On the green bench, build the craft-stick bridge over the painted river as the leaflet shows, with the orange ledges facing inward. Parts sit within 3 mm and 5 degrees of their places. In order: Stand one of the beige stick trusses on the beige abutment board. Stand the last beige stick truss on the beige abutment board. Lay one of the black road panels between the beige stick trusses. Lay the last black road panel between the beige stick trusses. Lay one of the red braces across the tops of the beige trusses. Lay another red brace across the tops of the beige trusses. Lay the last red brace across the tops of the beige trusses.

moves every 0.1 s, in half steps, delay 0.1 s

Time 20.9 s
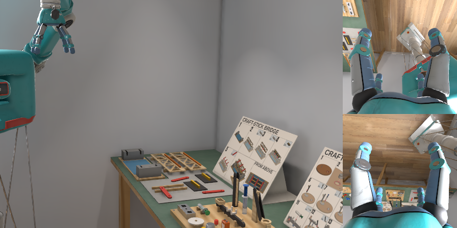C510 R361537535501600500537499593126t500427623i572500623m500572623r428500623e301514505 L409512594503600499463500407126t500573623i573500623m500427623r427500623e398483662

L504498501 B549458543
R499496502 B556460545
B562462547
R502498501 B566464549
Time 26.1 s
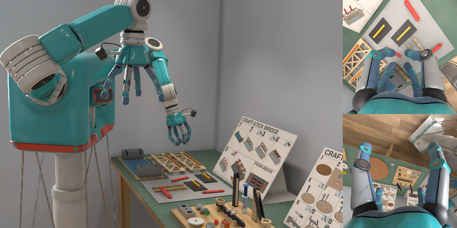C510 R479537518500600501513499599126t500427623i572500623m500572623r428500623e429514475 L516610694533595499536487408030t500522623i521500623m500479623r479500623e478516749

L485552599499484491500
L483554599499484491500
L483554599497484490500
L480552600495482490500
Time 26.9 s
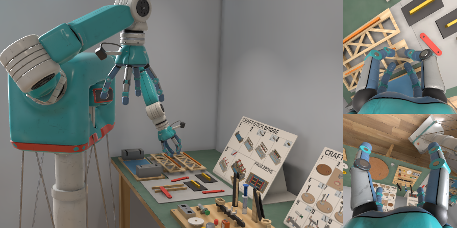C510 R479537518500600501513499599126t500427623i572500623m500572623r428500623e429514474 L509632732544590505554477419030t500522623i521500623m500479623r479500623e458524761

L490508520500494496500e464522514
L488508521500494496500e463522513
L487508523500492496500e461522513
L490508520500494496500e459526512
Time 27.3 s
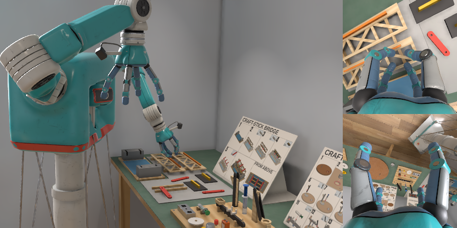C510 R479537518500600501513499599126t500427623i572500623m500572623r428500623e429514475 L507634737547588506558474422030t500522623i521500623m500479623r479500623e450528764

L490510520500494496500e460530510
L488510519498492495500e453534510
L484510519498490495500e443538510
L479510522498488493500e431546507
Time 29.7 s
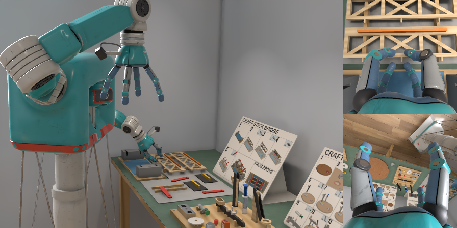C510 R479537518500600501513499599126t500427623i572500623m500572623r428500623e429514475 L488645757560577522575455452030t500522623i521500623m500479623r479500623e391571750

L505508498498500499500
L508518497496500499500e505524487
L510522497e505530483
L509518499e504528484
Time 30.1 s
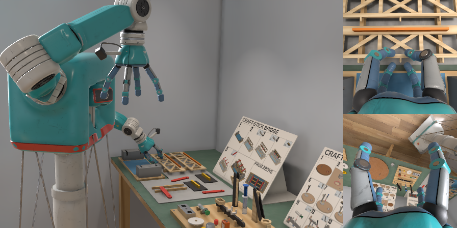C510 R479537518500600501513499599126t500427623i572500623m500572623r428500623e429514475 L490648757561577521575454453030t500522623i521500623m500479623r479500623e392573749

L506516502e505524487
L506510502t500496500i496500500m500504500r504500500e503520488
L504506501498498499500t500495500i495500500m500505500r505500500e501514487
L502502501t500495500i495500500m500505500r505500500e500512489
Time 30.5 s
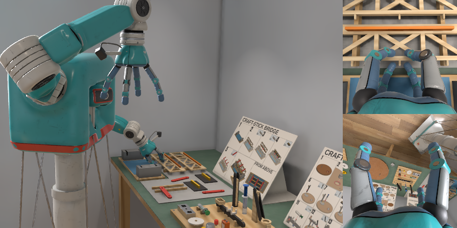C510 R479537518500600501513499599126t500427623i572500623m500572623r428500623e429515475 L491651757561577521575453452029t500521623i521500623m500479623r479500623e393579746

L502500501t500495500i494500500m500506500r506500500e498512489
L500500500t500495500i494500500m500506500r506500500e498512489
L499500502t500497500i499500500m500506500r506500500e497510490
Lt500496498i493500497m500507497r507500497e497510490
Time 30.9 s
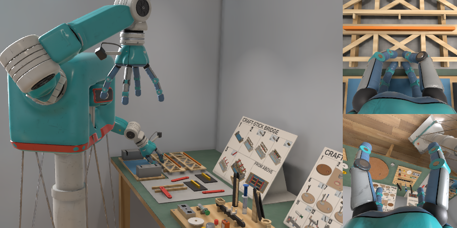C510 R479537518500600501513499599126t500427623i572500623m500572623r428500623e429514474 L492652757561577520575453453017t500515624i516500624m500485624r485500624e392581743

Lt500487492i480500488m500519488r519500488
Lt500478486i469500478m500529478r529500478
L500496500t500477484i467500474m500531475r531500475
L498494499t500481487i470500477m500527479r527500479e497506492
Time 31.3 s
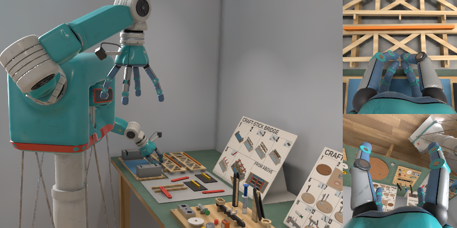C510 R479537518500600501513499599126t500427623i572500623m500572623r428500623e429514475 L492652757561576521575453453006t500511621i512500622m500491621r491500621e392582742

L498488499m500526480e496504494
L500482500t500487491i477500484m500520487r520500486e497496503
L500474500t500488493i479500486m500518489r518500489e496486509
L500468500
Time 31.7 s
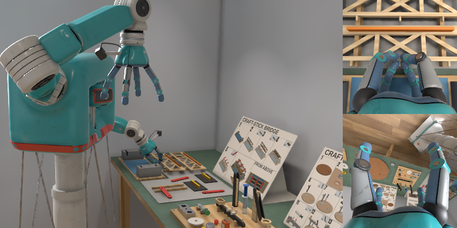C510 R479537518500600501513499599126t500427623i572500623m500572623r428500623e429515475 L492649757561577521575453454006t500510621i511500622m500491620r491500620e391583741

L500476500t500488492i478500485
hold
hold
hold
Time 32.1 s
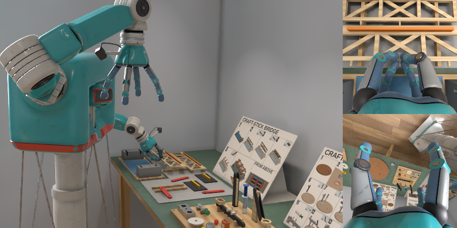C510 R479537518500600501513499599126t500427623i572500623m500572623r428500623e429514474 L492646757561577521575453453006t500510621i511500622m500491620r491500620e390580743

L498480499499500508500
L496460499495500519500
L494438498490500531500t500486491i476500484m500519488r519500488
L491424496487500540500i476500483
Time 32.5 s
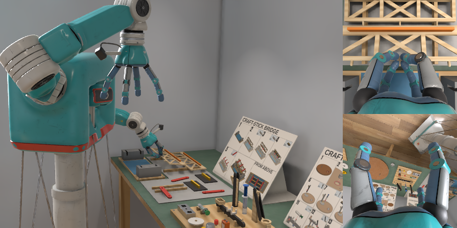C510 R479537518500600501513499599126t500427623i572500623m500572623r428500623e429514475 L491642757556581519578457454006t500510621i511500622m500491620r491500620e392577746

L483416493484498552500t500484489i474500480m500522485r522500485
L473414492480498563500t500482487i471500476m500524482r525500482
L461426491478498567500t500481486i470500475m500526481r526500481
L452444492478498569500
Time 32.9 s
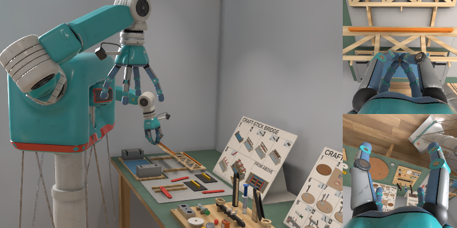C510 R479537518500600501513499599126t500427623i572500623m500572623r428500623e429514474 L486626756522597509589483458006t500510621i511500622m500491620r491500620e404558761

L444462495478498569500m500525481
L438472495478498569500
L434480493478498567500
L436486494479500565500e562468507
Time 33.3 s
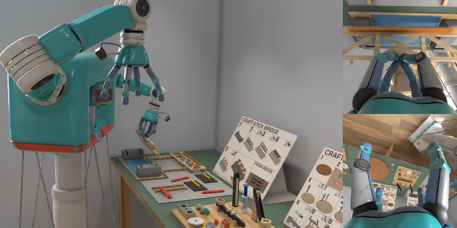C510 R479537518500600501513499599126t500427623i572500623m500572623r428500623e429514474 L471617754467594491587527458006t500510621i511500622m500491620r491500620e418547766

L444492495482500557500t500483488i472500478m500522485r522500485e561466504
L455498495486498546500t500486491i476500482m500518489r518500489e551482501
L471510493491498529500t500487491i477500483m500517490r517500490e535500499
L487518490494498515500e516516498
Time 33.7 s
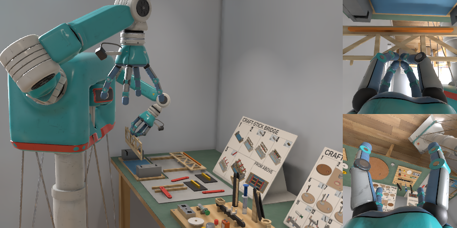C510 R479537518500600501513499599126t500427623i572500623m500572623r428500623e429514474 L459617752434572481571552453006t500510621i511500622m500491620r491500620e431541767

L495512491
L497504497
hold
hold
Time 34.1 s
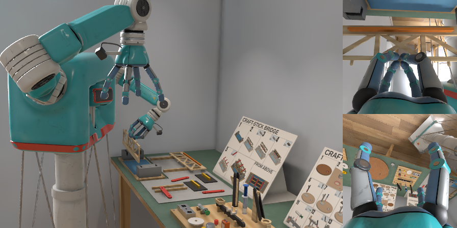C510 R479537518500600501513499599126t500427623i572500623m500572623r428500623e429514475 L458619751431569479569554453006t500510621i511500622m500491620r491500620e433544767

L501504498501500496500
L501510496502500494500
L502510494
L505506493501500498500i476500482m500516491r516500491
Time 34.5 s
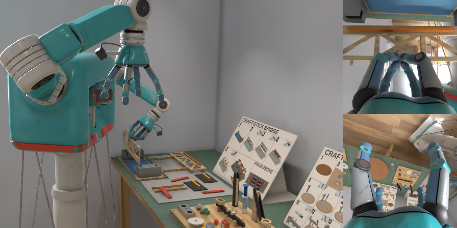C510 R479537518500600501513499599126t500427623i572500623m500572623r428500623e429514474 L459621750433571480571553453006t500510621i511500622m500491620r491500620e433544767

L507504492503498499500
L506502491
L506504491
L506506491
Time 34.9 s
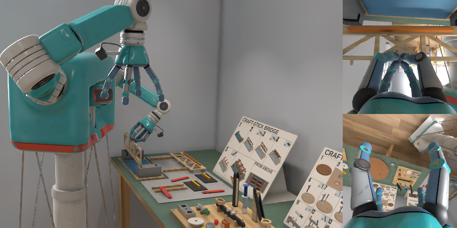C510 R479537518500600501513499599126t500427623i572500623m500572623r428500623e429514474 L460622748433572480571554454006t500510621i511500622m500491620r491500620e433546766

L503510493502500501500
L503514493t500484489i473500479m500519489r519500489
L503510493t500482487i471500475m500522486r522500486
L503506493t500486490i476500481m500516491r516500491
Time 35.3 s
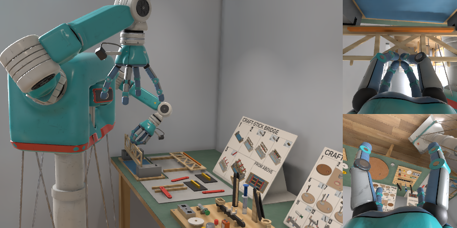C510 R479537518500600501513499599126t500427623i572500623m500572623r428500623e429514474 L461626747433572481571554455006t500510621i511500622m500491620r491500620e434550766

L505502493498502499500t500484489i473500478m500519489r519500489
L504502495t500485490i475500480m500517491r517500491
L499508502493500495500t500486491i476500481m500515492r515500492
L494514509490500494500t500484488i473500477m500518489r518500489
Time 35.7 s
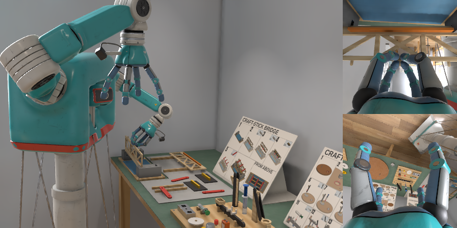C510 R479537518500600501513499599126t500427623i572500623m500572623r428500623e429514474 L462627745433572480571553453006t500510621i511500622m500491620r491500620e435552765

L495510507t500486490i475500480m500515491r515500492
L499504504496500499500
Lt500484489i473500477m499518489r518500490
Lt500482487i470500474m499521487r521500487
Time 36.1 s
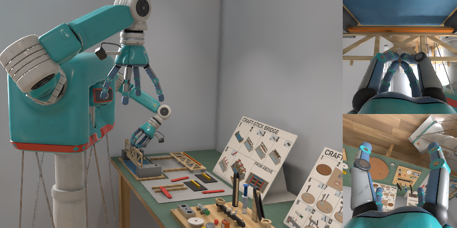C510 R479537518500600501513499599126t500427623i572500623m500572623r428500623e429514474 L461629747435572477572549451006t500510621i511500622m500491620r490500620e434553765

Lt500485490i475500481m500517490r517500490
Lt500495497i491500495m500506497r506500497
L500498500t500501500i501500500m500499500r499500500
Lt500502500i502500500m500498500r498500500
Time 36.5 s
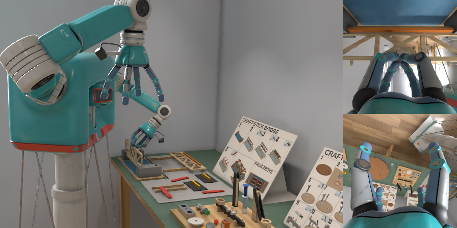C510 R479537518500600501513499599126t500427623i572500623m500572623r428500623e429514474 L461629747435572477572549451006t500510621i511500622m500491620r490500620e434553765

Lt500504500i504500500m500497500r497500500
L498500499t500505500i505500500m500496500r496500500
Lt500507501i509500501m500491502r491500502
Lt500506502m500489503r489500503
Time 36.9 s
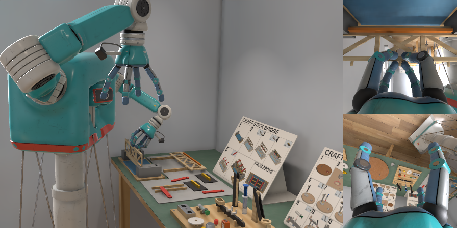C510 R479537518500600501513499599126t500427623i572500623m500572623r428500623e429514474 L461629747435572477572549451013t500514621i514500622m500488620r487500620e434553765

Lt500505501m500489503r489500503
Lt500503501m500495502r495500502
Lm500499500r500500501
Lt500501500m500502500r502500500
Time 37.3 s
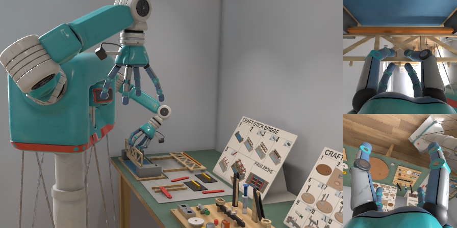C510 R479537518500600501513499599126t500427623i572500623m500572623r428500623e429514474 L461629746435572477572549451030t500521623i521500623m500477623r476500623e434553765

L500496500
Lm500501500
L502494501
L511484504
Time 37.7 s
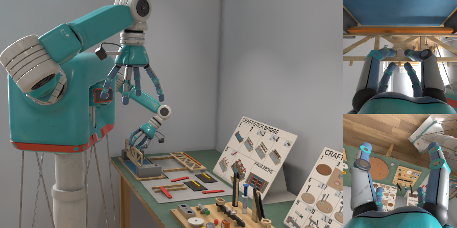C510 R479537518500600501513499599126t500427623i572500623m500572623r428500623e429514474 L461629746435572477572549451029t500521623i522500623m500478623r478500623e434553765

L524474509501500496500
L541476516507500481500
L555484519514500465500
L562496522518500449500
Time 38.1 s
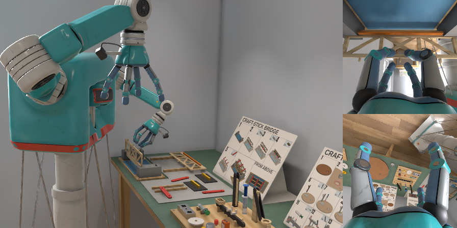C510 R479537518500600501513499599126t500427623i572500623m500572623r428500623e429514474 L467626748439576478575546452029t500521623i522500623m500478623r478500623e435550766

L565508525522500438500
L567516526524500432500e457478505
L570520525524502432500
L569528527524502432500
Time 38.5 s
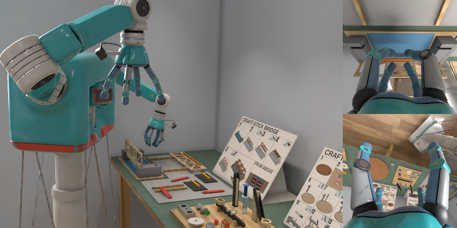C510 R479537518500600501513499599126t500427623i572500623m500572623r428500623e429514475 L484629755483598494590513458029t500521623i522500623m500478623r478500623e429543767

L571534528524500432500
L573542528524500432500
L573546528524500434500
L565546525521500442500
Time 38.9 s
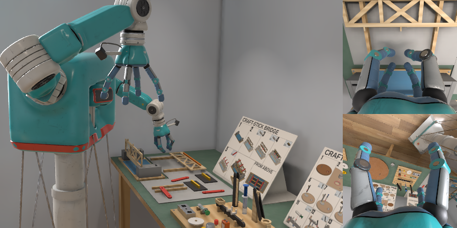C510 R479537518500600501513499599126t500427623i572500623m500572623r428500623e429514475 L501637761532594512587476456029t500521623i522500623m500478623r478500623e420551766

L556544522519500452500
L541534516515500463500
L528524511510500474500
L513512505505498487500
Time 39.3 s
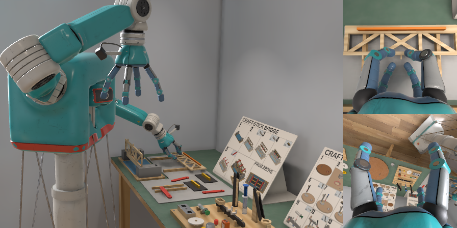C510 R479537518500600501513499599126t500427623i572500623m500572623r428500623e429514474 L513644766560577522575454452029t500521623i522500623m500478623r478500623e414571758

L504504501
hold
hold
L501512496498502499500
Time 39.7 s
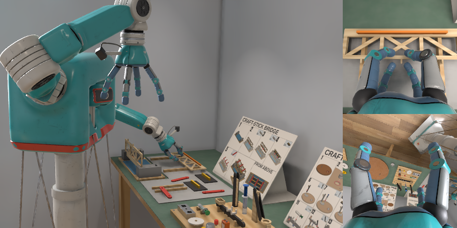C510 R479537518500600501513499599126t500427623i572500623m500572623r428500623e429514474 L514646766563574523574453452029t500521623i522500623m500478623r478500623e414576755

L504526495
L505526498498502499500
L508516501t500497500i495500500m500504500r504500500
L504510501t500496500m500505500r505500500
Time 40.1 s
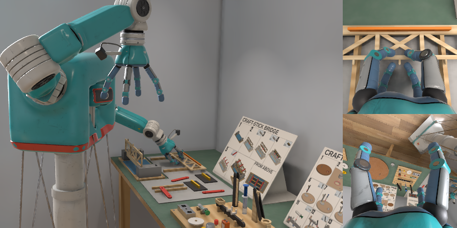C510 R479537518500600501513499599126t500427623i572500623m500572623r428500623e429514474 L515651765564574522573451452029t500521623i522500623m500478623r478500623e415578754

L502504501t500496500i494500500m500505500r505500500
Lt500496501i494500500m500505500r505500500
L500500500t500496500i494500500m500505500r505500500
Lt500495500i499500499m500505500r505500500
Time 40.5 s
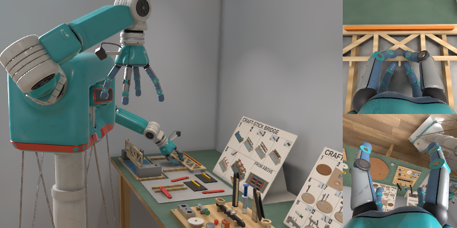C510 R479537518500600501513499599126t500427623i572500623m500572623r428500623e429514474 L516652765564574521573451452020t500517623i517500624m500483623r483500623e416579753

Lt500501500m500506500r506500500
L499502502t500495497i490500495m500507496r507500496
L499500502t500486492i476500488m500519488r519500488
L499496502t500477486i467500478m500528478r528500478
